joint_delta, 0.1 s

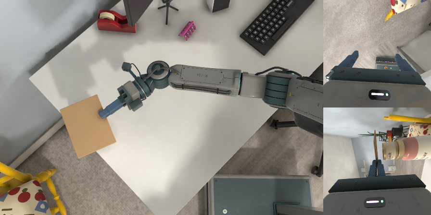R joints 10 27 70 -55 47 -11, 669 -366 222, 79 61 1, 0 1 -100, 3. L joints 43 0 43 0 -86 0, 725 240 104, 0 0 -100, 0 -100 0, 110. Torso joints 880. Camera 490 -158 1147, 1 -24 -97, -100 -1 0

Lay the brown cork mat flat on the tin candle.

R556491424485554490497 L498500505501498500500
